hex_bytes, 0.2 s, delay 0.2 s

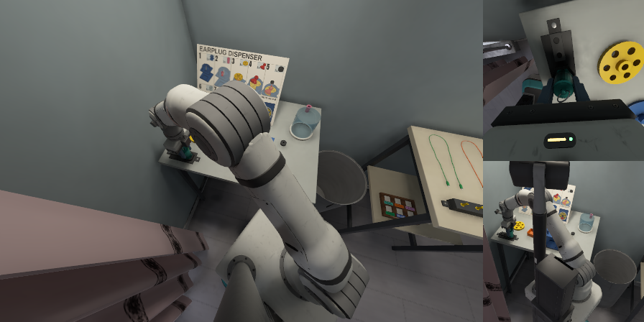R -245 605 374, 0 100 0, 35 0 94, 36. Camera 656, 0 88 48, 100 0 0

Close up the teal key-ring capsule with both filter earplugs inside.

7FC7FF80481780FD8BBAA
